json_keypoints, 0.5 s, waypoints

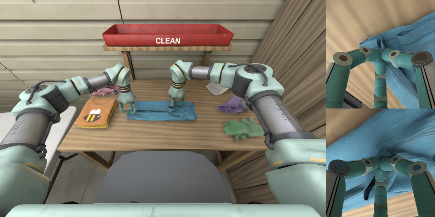R 584 -77 37, 0 0 -100, -88 -47 0, 0, tips 0 -10 143, 5 4 141, -5 3 142. L 525 198 32, -19 0 -98, 98 0 -19, 0, tips 0 9 143, 6 -4 141, -7 -4 142. Base. Head 0 48. Camera 106 1 540, 66 0 -75, 0 -100 0
{"right": {"points": [584.7, -76.6, 156.7, 593.0, -72.3, 36.7, 575.4, -81.6, 36.8], "thumb": [0.0, -9.7, 143.0], "index": [4.9, 3.7, 141.5], "middle": [-4.9, 3.1, 141.6]}, "left": {"points": [548.3, 198.1, 149.3, 535.0, 198.0, 29.6, 515.1, 197.9, 33.5], "thumb": [0.0, 9.2, 142.7], "index": [6.3, -3.5, 141.1], "middle": [-6.8, -4.2, 141.5]}, "base": [0.0, 0.0, 0.000], "head": [0.000, 0.838]}

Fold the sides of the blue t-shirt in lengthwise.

{"right": {"points": [576.5, -76.9, 151.4, 597.5, -65.9, 31.3, 554.5, -88.7, 31.6], "thumb": [0.0, 14.2, 125.9], "index": [-22.5, -13.1, 115.0], "middle": [22.9, -13.2, 115.0]}, "left": {"points": [542.3, 198.1, 145.5, 540.4, 198.0, 23.2, 494.5, 197.9, 32.9], "thumb": [0.0, -14.4, 126.0], "index": [-21.4, 12.2, 115.2], "middle": [21.5, 12.4, 115.8]}}
